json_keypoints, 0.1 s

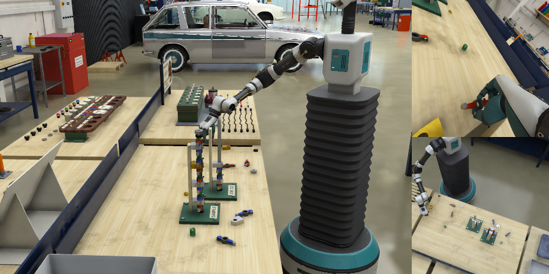R 358 -617 795, 0 0 -100, 96 -26 0, 12, tips 15 26 124, 16 61 126, 7 45 63, -10 43 56, -22 41 51. Base. Camera 2166 719 1587, -76 -57 -32, -59 80 -1
{"arm": {"points": [357.8, -617.1, 915.3, 342.3, -612.9, 795.3, 372.8, -621.3, 795.2], "thumb": [15.4, 26.4, 124.0], "index": [16.0, 61.0, 125.9], "middle": [6.8, 44.9, 62.8], "ring": [-10.4, 42.5, 55.9], "little": [-21.7, 41.4, 51.3]}, "base": [0.0, 0.0, 0.000]}

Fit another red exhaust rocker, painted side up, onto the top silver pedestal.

{"arm": {"points": [357.1, -617.1, 915.8, 347.2, -614.4, 795.8, 366.5, -619.7, 795.7], "thumb": [16.2, 38.5, 121.3], "index": [17.4, 49.1, 121.6], "middle": [6.8, 44.4, 63.0], "ring": [-10.6, 42.8, 55.5], "little": [-21.1, 40.9, 51.8]}, "base": [1.2, -0.1, 0.003]}
